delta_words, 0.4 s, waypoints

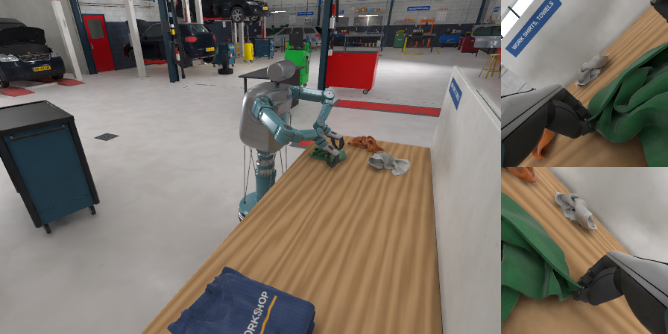R 496 806 1594, 2 100 -1, 88 -2 -47, 0, tips 14 36 126, 22 50 126, 4 49 126. L 605 797 1822, 28 95 -15, -84 31 44, 0, tips 15 -37 125, 21 -52 126, 4 -50 125. Base. Camera 1623, -1 45 89, 100 3 0

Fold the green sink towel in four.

R left 1 up 9t506542477i495473486m502486492 L left 1 up 8 away 1 tipleft 1 open 1t506458478i497529485m501511493 B500501500
